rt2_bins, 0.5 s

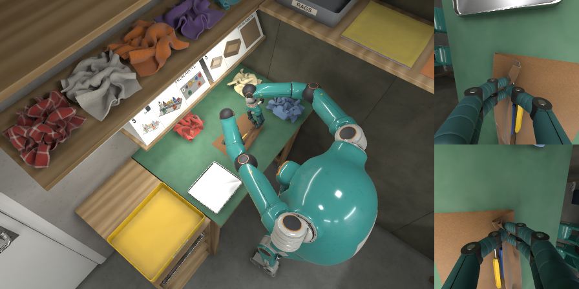R 467 -285 39, -34 0 -94, -94 0 34, 0, tips 0 -6 146, 12 5 148, -12 5 148. L 462 -96 40, -34 -1 -94, 94 1 -34, 0, tips 0 5 146, 12 -5 148, -12 -5 147. Base. Camera 65 607 1422, 31 -41 -86, -78 -62 1

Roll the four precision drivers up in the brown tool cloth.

0 130 130 126 129 107 128 255 128 128 128 128 128 128 128 128 128 131 127 127 129 108 126 255 128 128 128 128 128 128 128 128 128 128 128 128
